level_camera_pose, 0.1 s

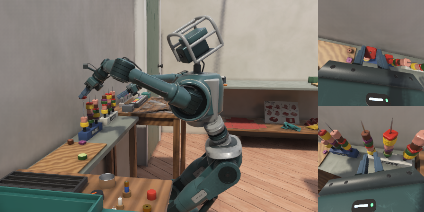R -254 314 1769, -84 50 -21, -24 1 97, 16. L -393 249 1439, -67 73 11, 16 0 99, 32. Base. Camera 1264, 0 21 98, 100 0 0
R436578692416550479476501597016 L402562610433573511516500599032 B500500500

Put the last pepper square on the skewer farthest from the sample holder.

L402567610433573511516500599031
